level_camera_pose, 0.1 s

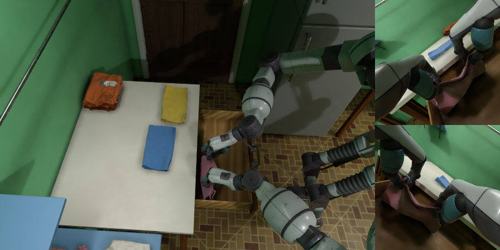R 131 1183 674, -29 95 -5, -94 -30 -15, 2, tips 22 47 153, 31 69 155, 6 69 154. L 123 1182 531, -27 96 9, 91 29 -29, 2, tips 23 -45 153, 31 -67 155, 6 -67 154. Base. Camera 1963, 1 81 59, 100 -1 0
R533796419471595495406470485002t500500500i500500500m500500500 L531795383473596509591529471002t500500500i500500500m500500500 B500500500

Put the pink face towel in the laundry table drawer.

R536799418470595495406470485000t502526490i498481492m500493497 L534798382472596509591529471000t502473489i498519491m500508497
